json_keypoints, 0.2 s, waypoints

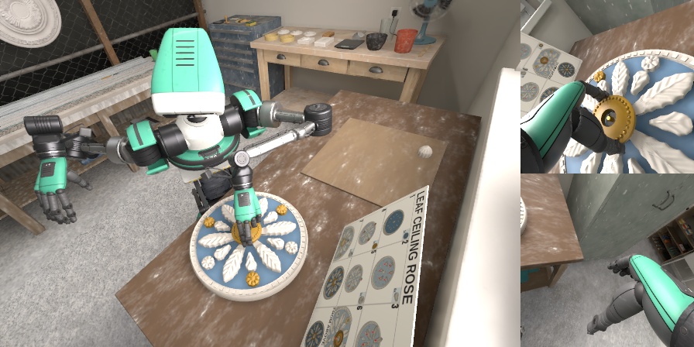R 285 -414 1020, -2 2 -100, 93 -36 -2, 96, tips 15 -12 123, 21 106 124, 4 107 126, -12 107 121, -28 104 102. L 504 -13 863, 2 -1 -100, -94 34 -2, 88, tips 14 4 124, 24 -99 126, 6 -98 125, -10 -42 56, -22 -42 51. Base. Camera 930 -107 1486, -68 27 -68, 45 89 -10
{"right": {"points": [286.7, -416.2, 1140.4, 230.6, -393.5, 1021.7, 338.9, -434.9, 1019.3], "thumb": [15.1, -12.2, 123.0], "index": [21.1, 105.9, 124.1], "middle": [3.9, 106.7, 125.5], "ring": [-12.2, 106.9, 121.3], "little": [-28.3, 104.3, 102.3]}, "left": {"points": [502.5, -12.1, 982.6, 453.5, 4.9, 861.7, 555.1, -31.3, 863.6], "thumb": [14.5, 4.3, 124.3], "index": [23.7, -98.8, 126.4], "middle": [6.0, -98.4, 125.5], "ring": [-10.4, -42.3, 56.1], "little": [-22.0, -41.5, 50.8]}, "base": [0.0, 0.0, 0.000]}

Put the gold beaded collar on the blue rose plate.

{"right": {"points": [286.4, -416.0, 1140.6, 230.3, -393.3, 1021.8, 338.6, -434.7, 1019.4], "thumb": [14.9, -12.0, 123.1], "index": [21.1, 105.6, 124.3], "middle": [3.9, 106.5, 125.5], "ring": [-12.1, 106.7, 121.3], "little": [-28.3, 103.7, 102.7]}, "left": {"points": [502.1, -11.2, 974.2, 460.1, 3.3, 853.4, 548.0, -28.0, 855.1], "thumb": [16.1, -27.6, 124.6], "index": [23.2, -87.2, 129.1], "middle": [6.3, -82.7, 124.9], "ring": [-10.6, -42.5, 55.9], "little": [-21.6, -41.5, 50.6]}, "base": [0.0, -0.1, 0.000]}
